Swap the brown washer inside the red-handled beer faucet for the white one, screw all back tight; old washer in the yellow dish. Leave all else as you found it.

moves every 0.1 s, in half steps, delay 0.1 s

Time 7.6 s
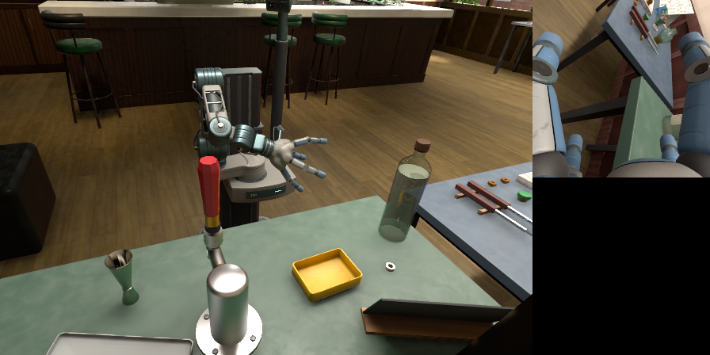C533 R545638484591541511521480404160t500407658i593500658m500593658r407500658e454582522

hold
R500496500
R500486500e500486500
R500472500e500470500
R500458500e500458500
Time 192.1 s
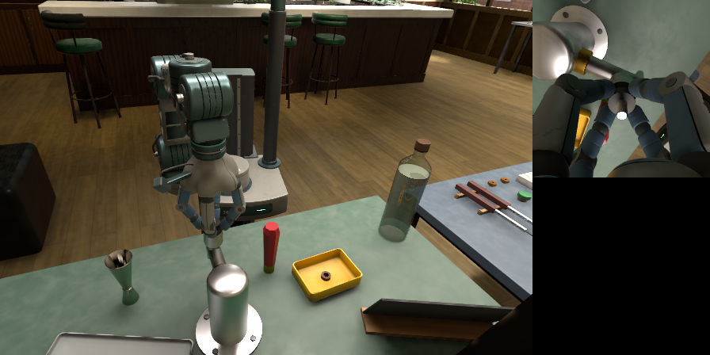C533 R477606370500600500519500598026t500477658i525500658m500522658r478500659e448553434

R499500502500612500500i477500489m500478488r522500488e498504499
R499500502500614500500i478500489
R499500502500614500500e499502497
R499500502500612500500
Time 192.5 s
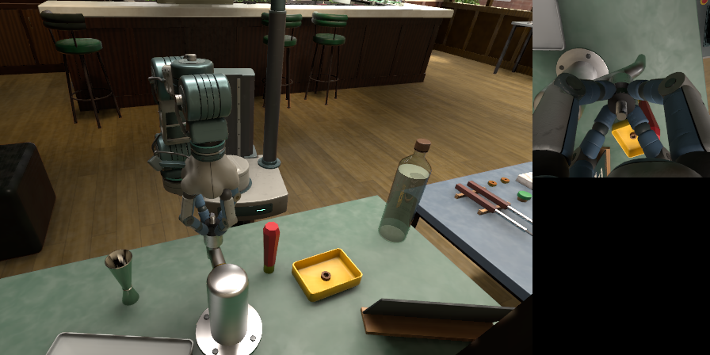C533 R477606370500600500579500561024t500478657i523500657m500521657r479500658e448553435

R499498502500612500500e501500498
R499498502502612501500
R501498503502612501500
R501500503500614500500e499498502
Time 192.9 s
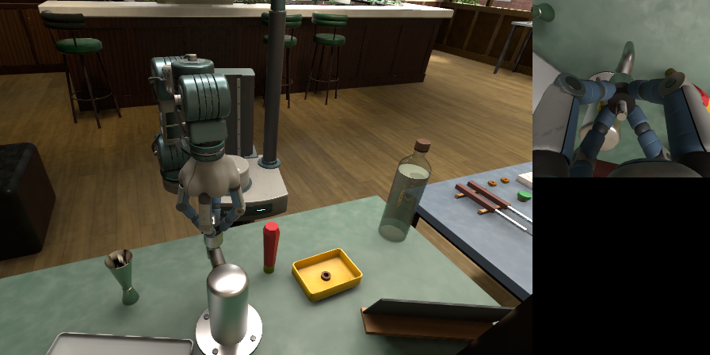C533 R477606369500600500599500485024t500478657i523500657m500521657r479500658e448553434

R501500503500614500500
R501498503500612500500
R503500503502612501500
R503500503500612500500
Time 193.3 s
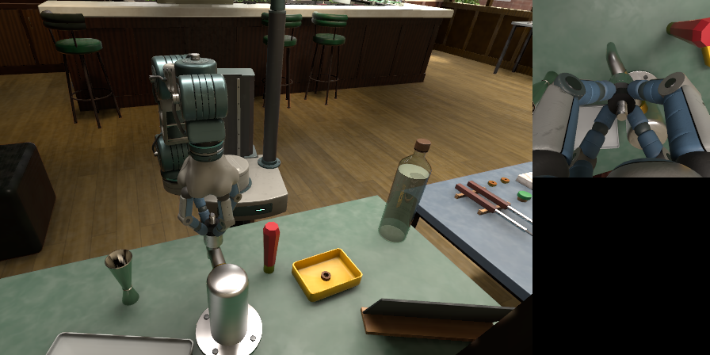C533 R477606369501600500557500418024t500478657i523500657m500521657r479500658e449552435

R504500502500612500500
R504500502500612500500
R504500502500612500500
R504498502500612500500e512494497
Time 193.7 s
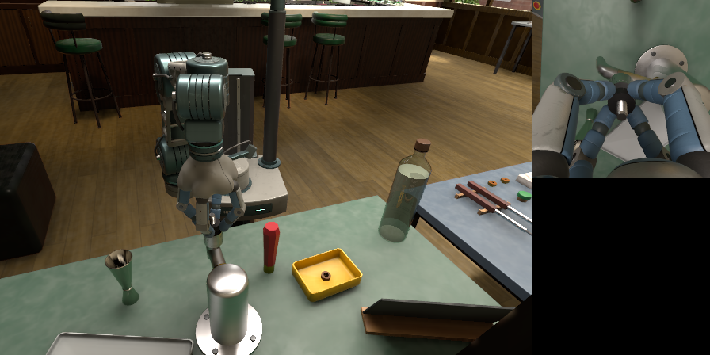C533 R477606370501600500479500402024t500478657i523500657m500521657r479500658e451551435

R504500502500612500500
R504500500500612500500
R504498500500612500500
R503500499500612500500
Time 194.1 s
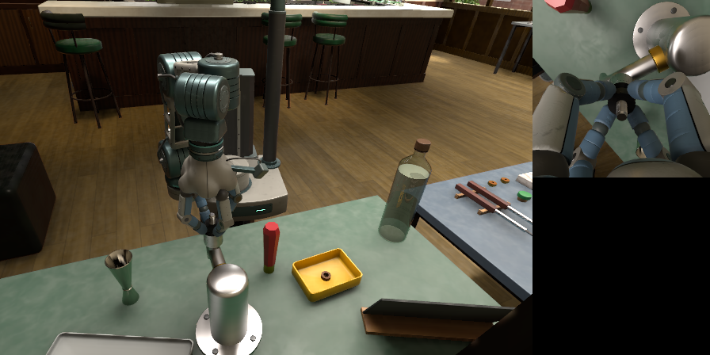C533 R477606370501600499415500448024t500478657i523500657m500521657r479500658e454551433

R503500499500614500500
R503500499500614500500i479500490r522500487
R503500499500612500500t500513494i480500491m500480490r521500489e515496491
R503500499499612502500t500506497i490500496m500490495r510500495e507496499
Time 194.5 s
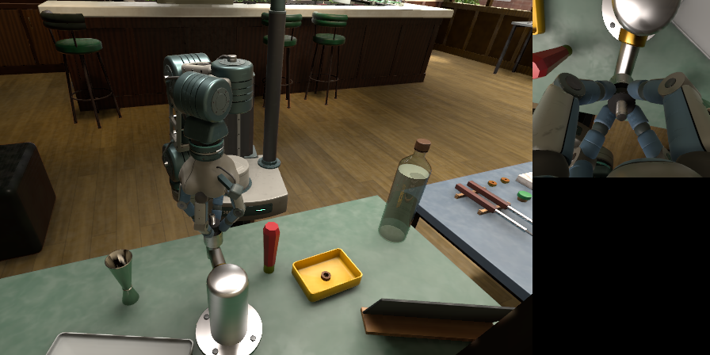C533 R477606370501600500404501527024t500478657i523500657m500521657r479500658e459551429

R503500499499612502500t500499500i501500500m500500499r499500500e504496502
R501500498500584500500t500498500i502500500m500502500r498500500
R500500500500540500500t500496500i504500500m500504500r496500500
Rt500493500i507500500m500508500r491500500
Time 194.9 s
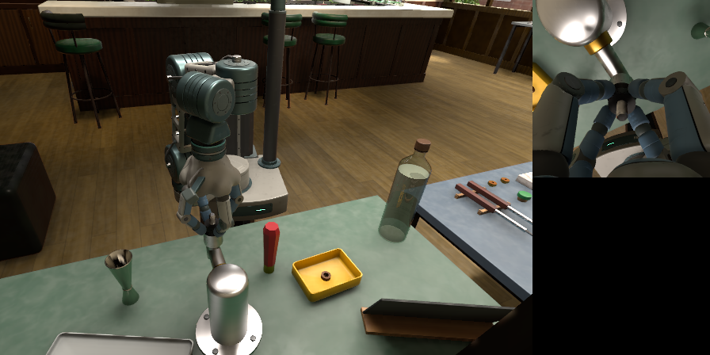C533 R477606370500600499447500585028t500476657i525500658m500523658r477500658e460550429

Rr491500499
R500500500500500500500t500496500i503500500m500505500r495500500
R500500500500490500500t500499500
R500500500500450500500i499500500r501500500
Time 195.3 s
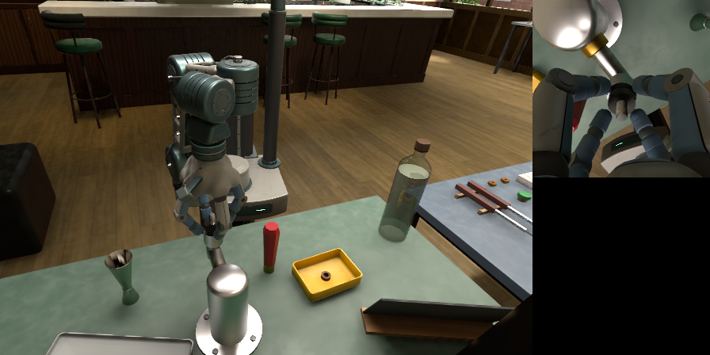C533 R477606370499600499451500587042t500470657i531500658m500530658r469500658e460550429

R500498500500410500500
R498498499500392500500
R500498500501390498500
R500498500501390498500
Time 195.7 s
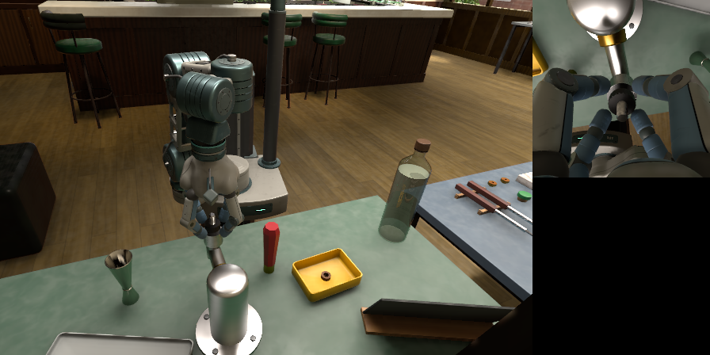C533 R477606370499600499413500550042t500470657i530500658m500531658r469500658e457550431

R500498500500388500500
R500496500500388500500
R500496500501390498500
R498496499501390498500
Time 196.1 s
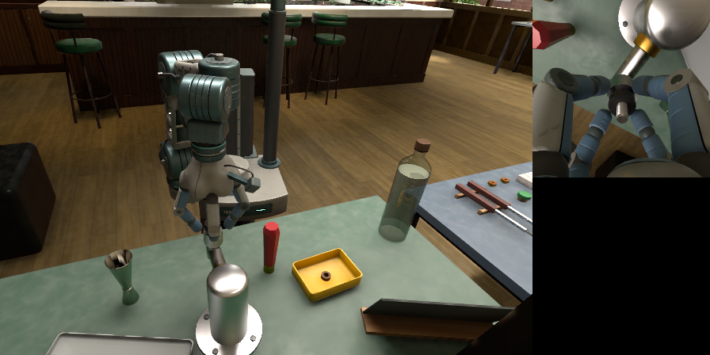C533 R477607370499600500404499471042t500470657i530500658m500531658r470500658e453550434

R498496499499390497500
R501498498498390499500
R500498500500390500500e483510499
R500496500500390500500
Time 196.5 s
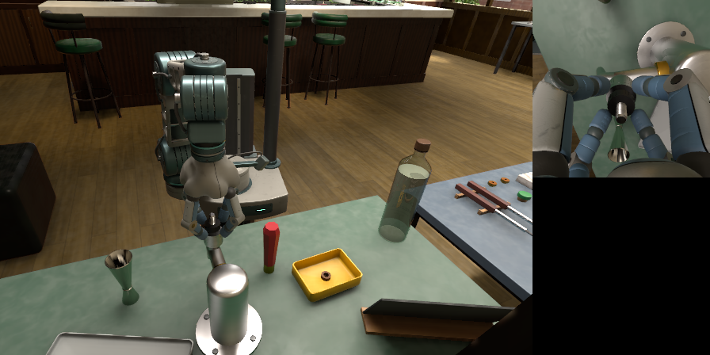C533 R477607370500600500454500411042t500470657i530500658m500531658r470500658e450550435

R498496499500390500500
R501498498500388500500
R503502499500388500500
R500502500501390498500e501514498
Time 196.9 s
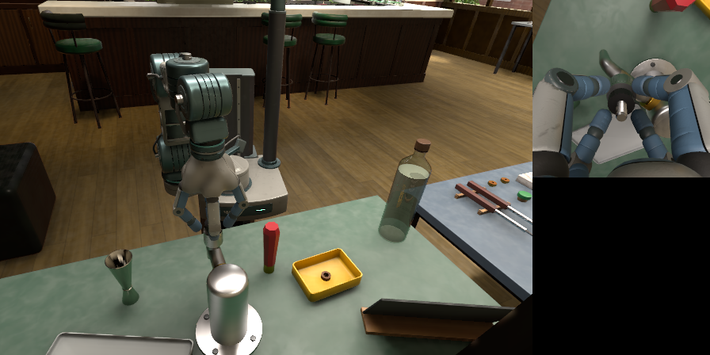C533 R477606370500600500533500406042t500470657i530500658m500531658r470500658e448551435

R499502502503390499500
R502500505502386501500
R503498499500386500500
R501500498500388500500
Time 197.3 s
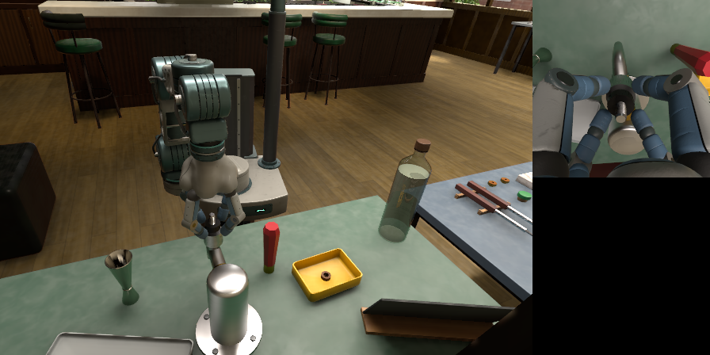C533 R477606370500600500591500458042t500470657i530500658m500531658r470500658e448553434

R499500502501388498500
R500500500501388498500
R500498500500390500500e498510499
R500498500500390500500
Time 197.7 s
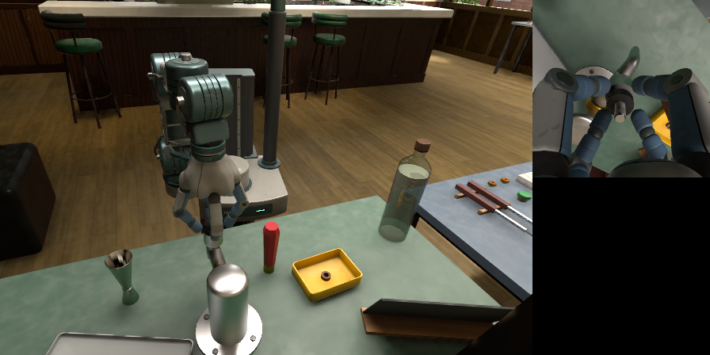C533 R477607370500600500593500538042t500470657i530500658m500531658r470500658e448551435

R499498506500388500500
R501500498500388500500
R502502496502388501500t500505500i495500500m500495500r505500500e500510500
R499500502500390500500e501514503
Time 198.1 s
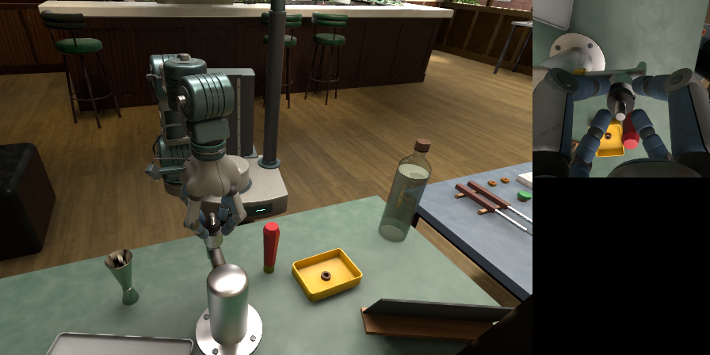C533 R477606370499600500537500593042t500470657i530500658m500531658r470500658e448552434

R500498504501400498500t500505500i495500500m500495500r505500500
R501498498500442500500t500505500i494500500m500495500r505500500
R502500496500494500500t500500499i495500500m500495500r505500500
R499500502500552500500t500498500i499500500m500495500r505500500e499508497
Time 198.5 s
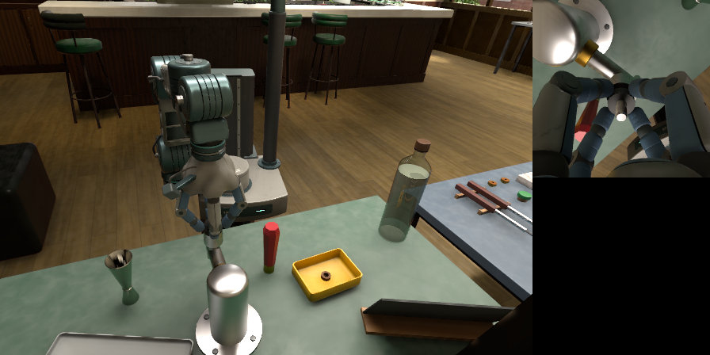C533 R477606370500600500473500596031t500475657i525500658m500525658r475500658e448553435

R500500500500592500500m500500499r506500500
R500500500500612500500t500507498i490500496m500491496r509500496
R500500500500616500500t500516493i477500488m500478488r521500488
R500500500500616500500t500523489i466500480m500468481r531500480
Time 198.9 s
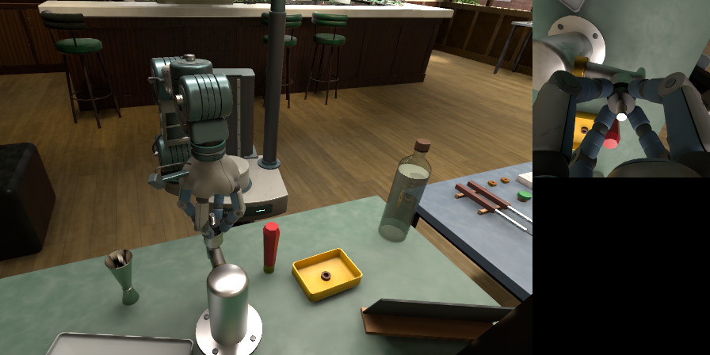C533 R477606370500600500527500596030t500475657i524500658m500523658r478500658e448553434

R500500500500614500500t500521489i466500479m500467480r532500479
R499498502500614500500m500468480
R499498502500614500500
R499498502502614501500e493514497
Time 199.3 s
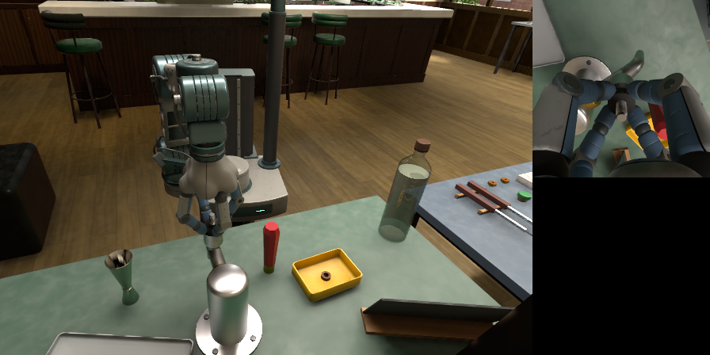C533 R477607369500600500590499544025t500478656i522500657m500521657r480500657e449552435

R501498503502614501500e490520493
R500498504499614502500
R501498503500614500500
R501498503500614500500e499496502
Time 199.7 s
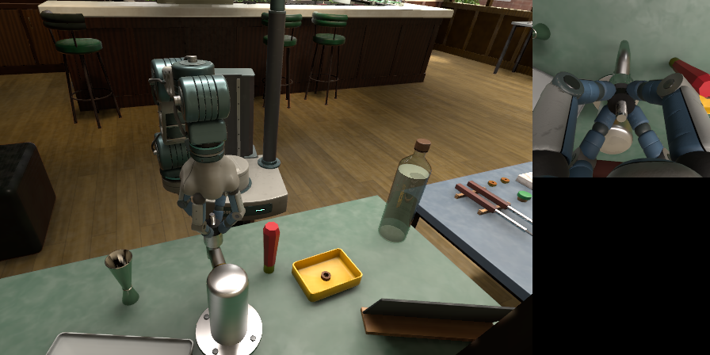C533 R477607369500600500593500463025t500478656i522500657m500521657r480500657e448554434

R501498503500614500500
R501498503500614500500
R503498503500614500500
R504498502500614500500e501494503
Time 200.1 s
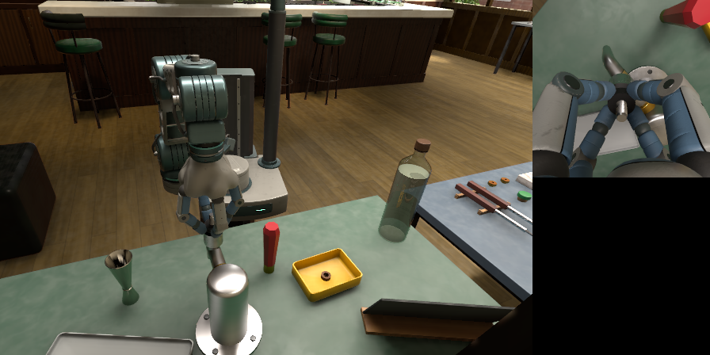C533 R477607369501600500536500407025t500478656i522500657m500521657r480500657e449552435

R504498502500614500500
R504498502500614500500
R504498502500614500500
R504498502500614500500
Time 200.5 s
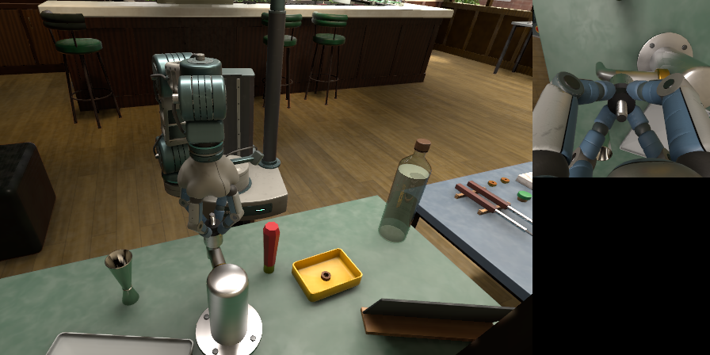C533 R477607370501600500455500411025t500478656i522500657m500521657r480500657e450551435

R504498500500614500500
R504500500500614500500
R504500500500610500500
R503498499500594500500
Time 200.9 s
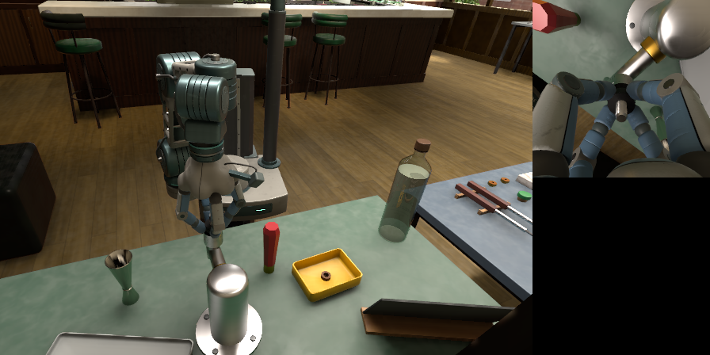C533 R477607370500600500404500473025t500478656i522500657m500521657r480500657e453551433

R503498499499576502500
R503498499499560502500i466501479m499468480r530501481
R503498499500546500500
R503498499500526500500
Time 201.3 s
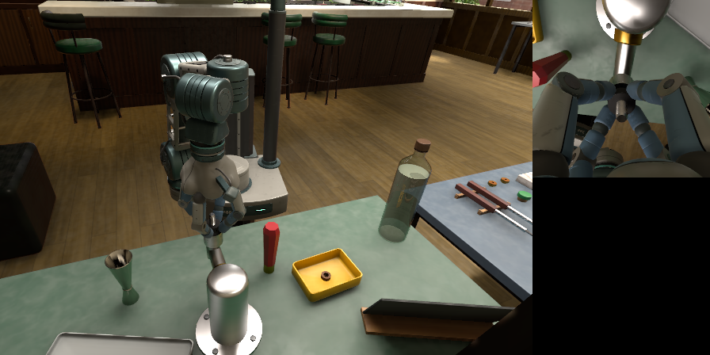C533 R477607370500600500405500531025t500478656i522500657m500521657r480500657e456550431

hold
hold
R503498499500504500500
R503498499498524499500
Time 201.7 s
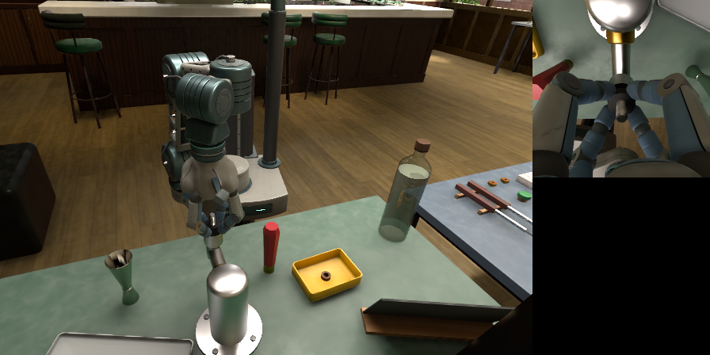C533 R477607370500600500409500542025t500478656i522500657m500521657r480500657e457550431

R503498499498546499500
R501498498500552500500
R503498499500546500500
R502498501500530500500i466501478m499468479r531501481
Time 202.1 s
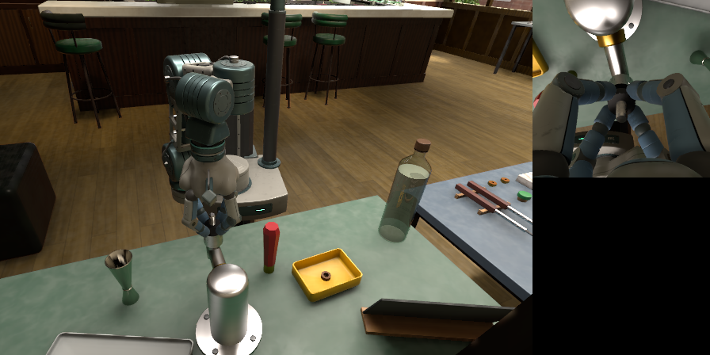C533 R477607370500600500422500563024t500479656i522500657m500521657r479500657e459550430

Ri466501478m499468479r532501480
Ri466501478m499468479r532501480
Ri465501478m499468480r532501480
Ri465501478m499468480r532501480
Rt500510496i481501491m499483492r517501492
R502498501500502500500t500501500i501500500m500500499r501500500
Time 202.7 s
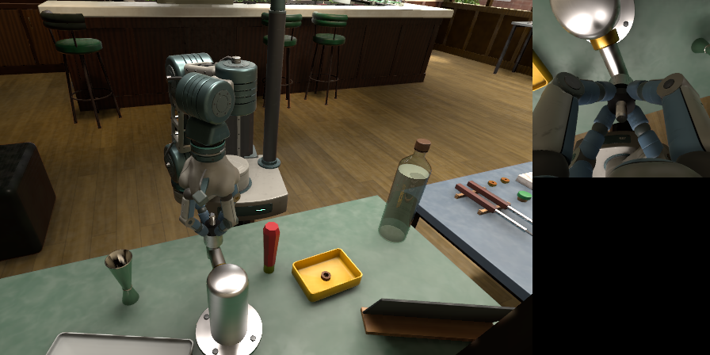C533 R477607370499600500429500570023t500479656i522500658m500521657r479500657e459550429

R502500501500500500500t500498500i502500500m500502500r498500500
R500500500500498500500t500496500i504500500m500504500r496500500
R500500500501472498500t500488500i511500499m500510500r488500499
R500498500501430498500t500487501i512500499m500512500r487500500
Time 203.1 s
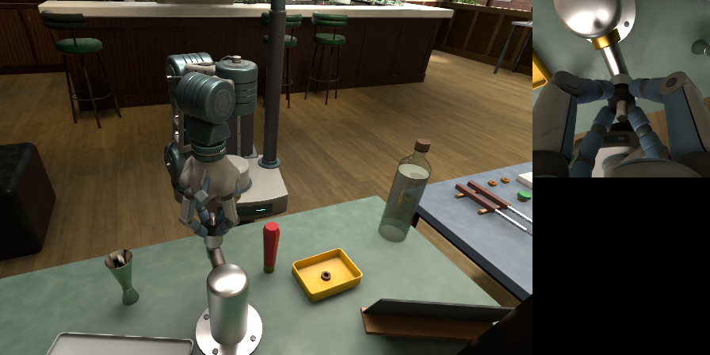C533 R477607370499600500426500568031t500475656i526500658m500525657r475500658e459550429

R500498500500398500500t500492501i508500499m500509500r491500500
R500496500498388499500i503500500m500504500
R500496500500386500500
R497494501500386500500i499500500
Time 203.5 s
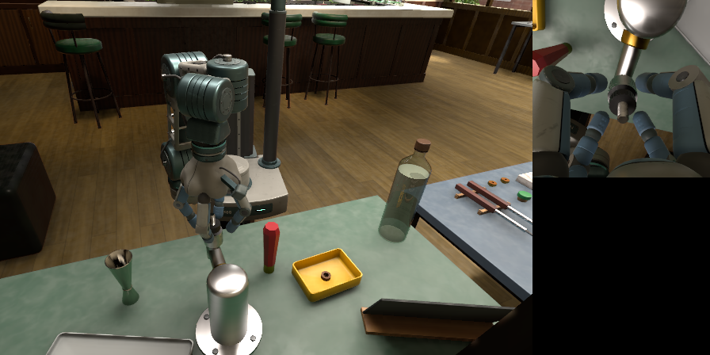C533 R477607370500600500400500502051t500465657i536500657m500535657r465500658e456550432

R500494500501386498500
R500496500501386498500
R498494499501386498500
R501494498498386499500
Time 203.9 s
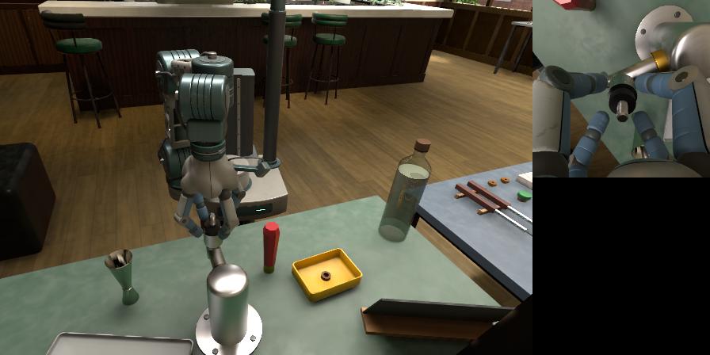C533 R477606370500600500432500427050t500465657i535500657m500535657r465500658e452550435

R501494498498386499500
R498494499500386500500e486506498
R498480499500412500500
R500458500500456500500
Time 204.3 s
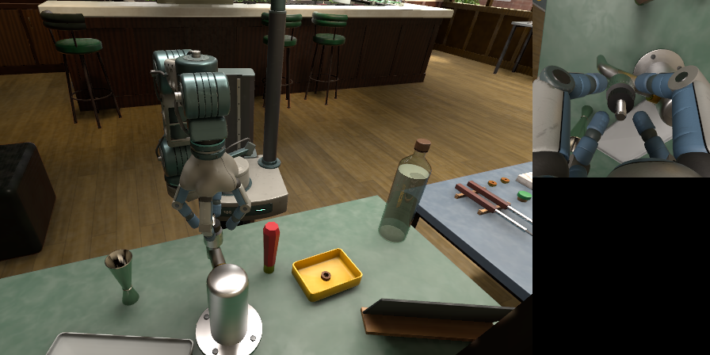C533 R477605370500600500506500400050t500465657i535500657m500535657r465500658e449550436

R502440501
R503432499
R513438506500492500500t500493500i507500500m500507500r494500500
R538458519502476501500
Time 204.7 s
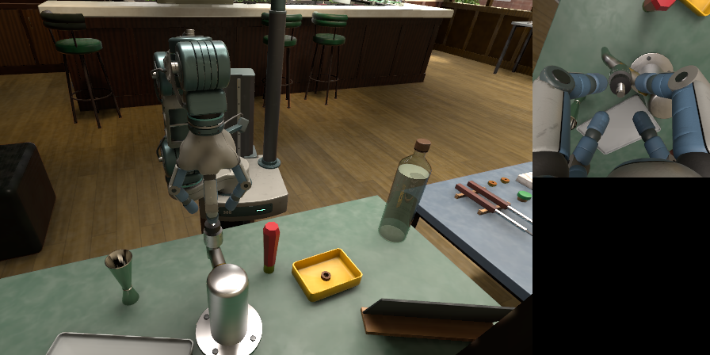C533 R477593370500600500518499402051t500465657i535500657m500535657r465500658e450550434

R565486531502464501500i506500500
R585512540500462500500
R592536545500464500500
R590552544500468500500
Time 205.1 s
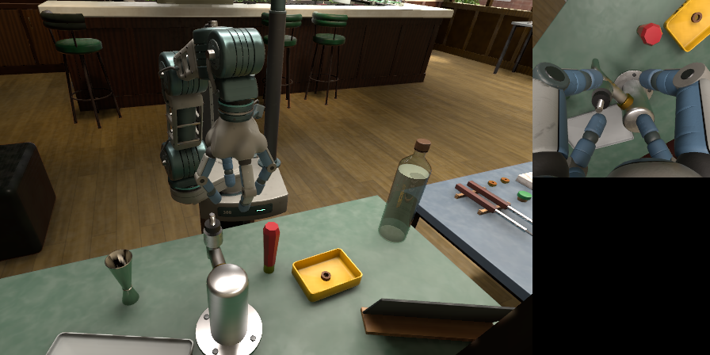C533 R491591377500600500542500409064t500458657i541500657m500541657r459500658e454550434

R578564537501474498500
R559570529501480498500
R539568520500486500500
R524560511500492500500
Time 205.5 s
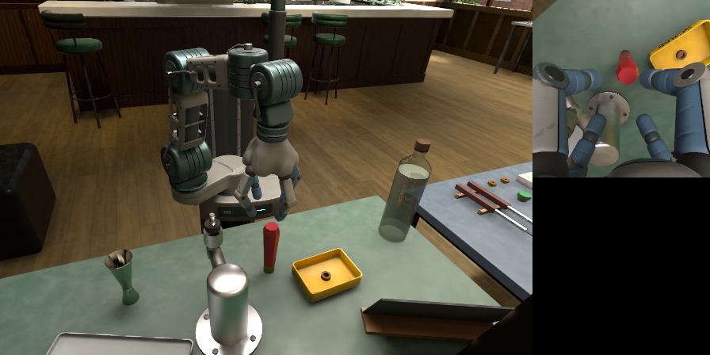C533 R506605384500600500557500418064t500458657i542500657m500542657r459500658e457549436

R511542505
R503522503
hold
hold
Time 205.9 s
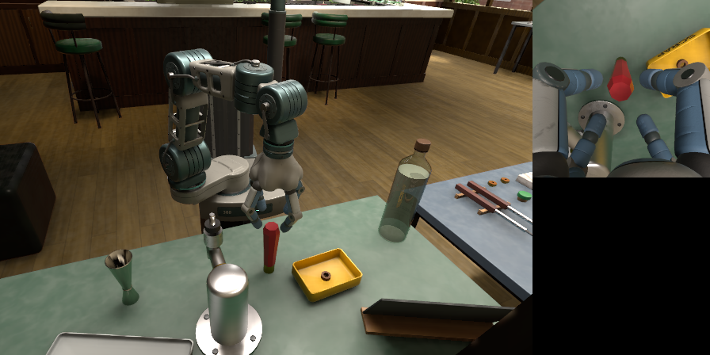C533 R509613385500600500559500419064t500458657i542500657m500542657r459500658e458550436

hold
R497516497500484500500
R495538496500468500500
R496558498500460500500
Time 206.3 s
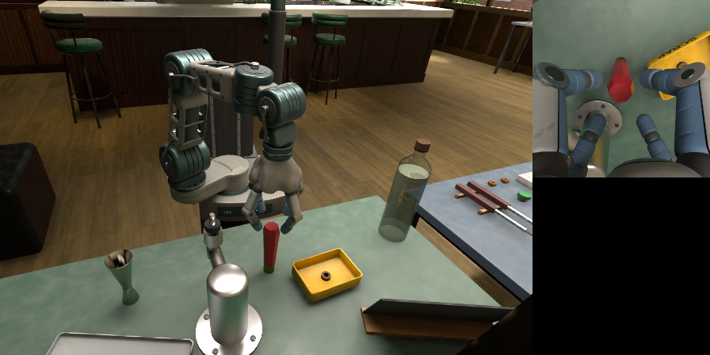C533 R508615385500600500565500424064t500458657i542500657m500542657r459500658e458550436

R500570500500460500500
R500572500500460500500
R500568500500460500500t500506500i494500500m500494500r506500500
R500556500499460497500t500511500i489500500m500489500
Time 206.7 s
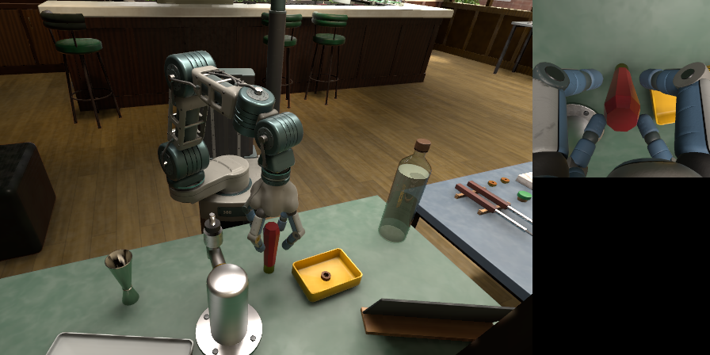C533 R508629384500600501584501446064t500458657i542500657m500542657r459500658e458551435

R499546502500460500500t500505500i495500500m500495500
R500534500500462500500t500505500i495500500m500495500r506500500
R500526500500464500500t500505500i495500500m500495500r506500500
R500514500500478500500t500505500r506500500
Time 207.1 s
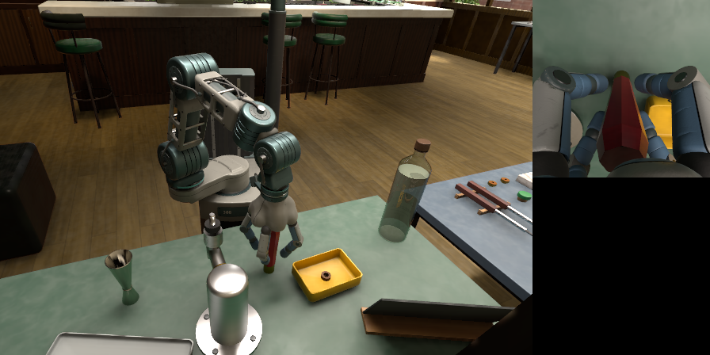C533 R508638384500600501596500472048t500467657i534500657m500534657r466500658e460551433

Rt500505500i495500500m500495500r506500500
Rt500505500i495500500m500495500r506500500
R500498500498500499500t500505500i495500500m500495500r506500500
Rt500505500i495500500m500495500r506500500
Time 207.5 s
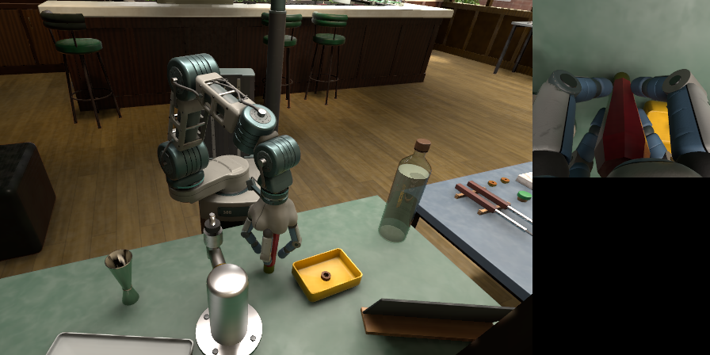C533 R508639384500600500598500479035t500474658i528500657m500528657r473500658e460552433

R498500499500500500500t500505500i495500500m500495500r506500500
R500500500t500501499i498500499m500498499r502500499
Rt500504498i493500497m500494497r506500497
Rt500507497i489500495m500489495r511500495
Rt500509496i487500494m500487494r513500494
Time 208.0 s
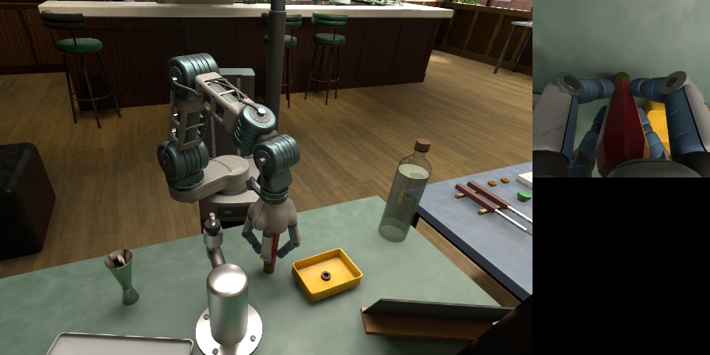C533 R508639384500600500598500479031t500476658i526500658m500525658r476500658e460552433

R500498500500498500500m500488495
R500488500500484500500
R500474500500468500500t500507497
R498454499500462500500
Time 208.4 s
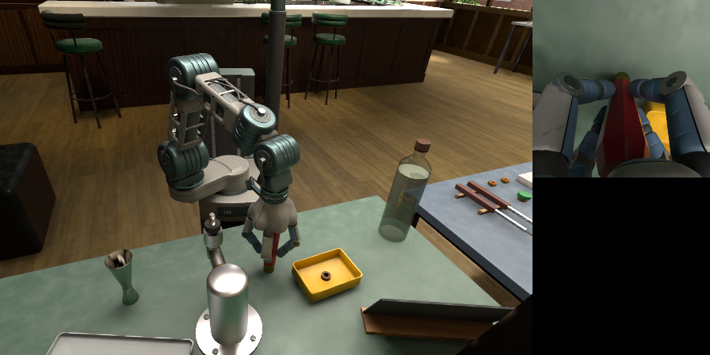C533 R508639384500600500599500483029t500477657i525500657m500525657r477500657e460551433

R495434498500460500500
R489416495500460500500
R484404493500464500500
R477400488
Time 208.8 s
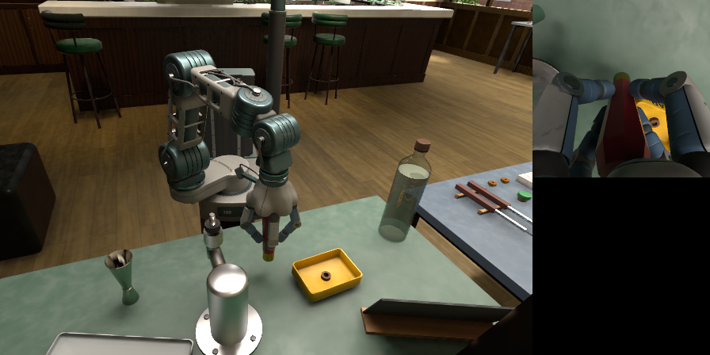C533 R507626384500600500599500512029t500477657i525500657m500525657r477500657e457550435

R472404485502500501500
R470422484502510501500
R473440486500510500500e507492503
R477450488500510500500e510492507
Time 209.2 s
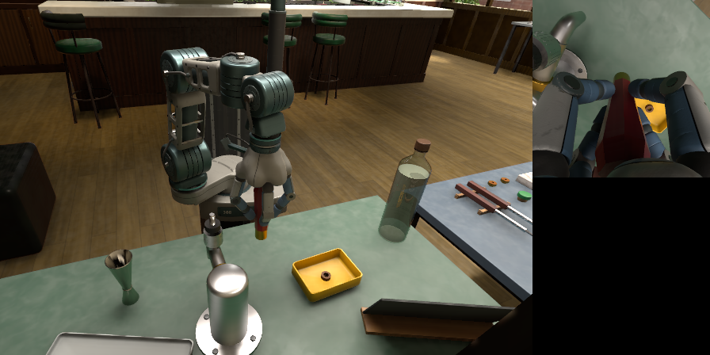C533 R501606381500600500598500517029t500477657i525500657m500525657r477500657e455549436

R477450488500510500500e511496500
R462438481502514501500
R446426474500512500500
R442430472499494502500
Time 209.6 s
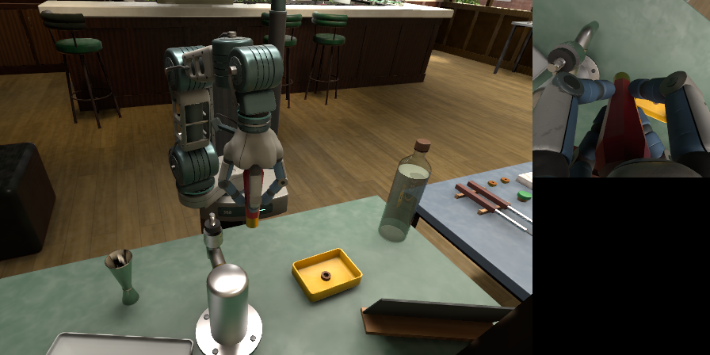C533 R495595378500600500600500510029t500477657i525500657m500525657r477500657e457548436

R445440471499474502500
R447452472501462503500
R452466476500460500500
R461486480500460500500
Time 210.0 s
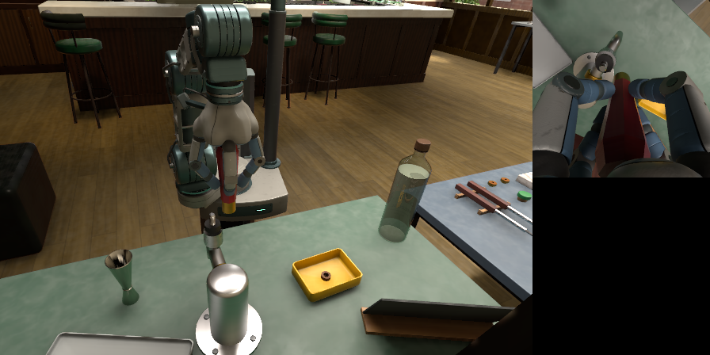C533 R484581372500600500597500523029t500477657i525500657m500525657r477500657e458549431

R472502485499460502500
R484512491499460502500
R495512498500456500500
R501508503500438500500
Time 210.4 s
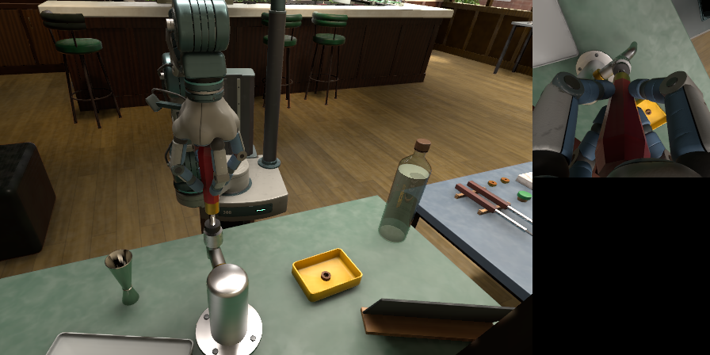C533 R477581369500600500586500551029t500477657i525500657m500525657r477500657e456549429

R502502501499418502500
R501500498499408502500
R500500500500408500500
R500500500501408498500
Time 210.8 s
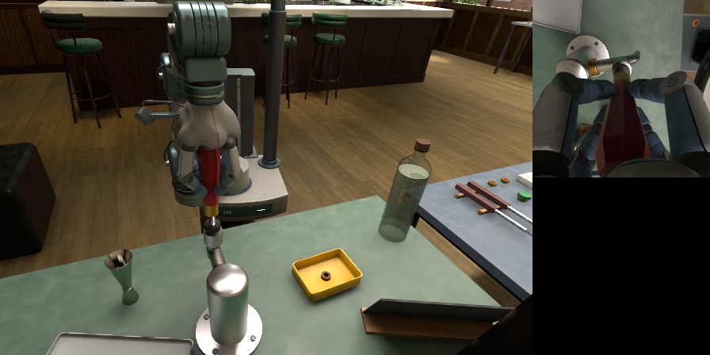C533 R477582369499600500548500588029t500477657i525500657m500525657r477500657e455550429

R500498500500416500500
R500498500500448500500
hold
hold
